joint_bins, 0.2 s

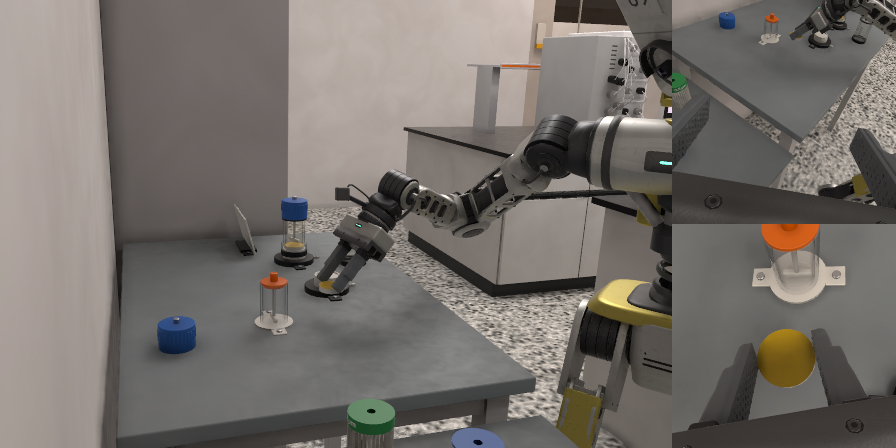R joints -35 42 45 128 -137 72 21, 343 -500 72, 62 -25 -74, -37 -93 1, 43. L joints 61 51 -44 110 124 -64 134, 405 67 278, -4 -92 -38, -100 7 -7, 110. Torso joints 409. Camera 1203 148 452, -78 -58 -25, -60 80 2

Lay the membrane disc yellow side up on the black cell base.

111 106 157 136 132 130 120 95 128 128 128 128 128 128 128 255 128
